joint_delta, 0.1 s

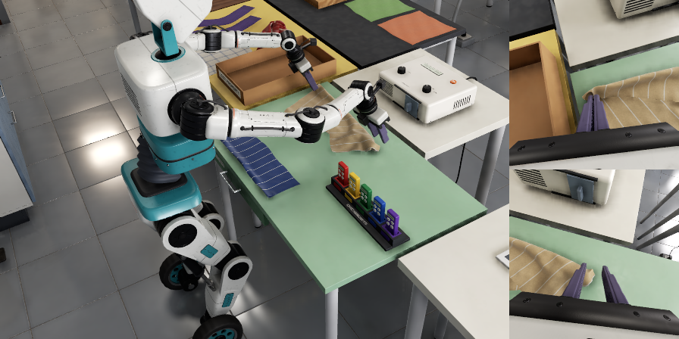R joints 75 22 -84 51 -111 59 -155, 709 -200 802, 40 6 -91, 13 -99 0, 38. L joints 70 24 -77 44 69 -57 14, 713 251 773, 40 -6 -91, -14 -99 0, 2. Torso joints 337. Base. Camera -290 -1417 1999, 29 70 -65, 89 -45 -9

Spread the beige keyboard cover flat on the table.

R513498507537516577631500 L500500500500500500501498 B500500500
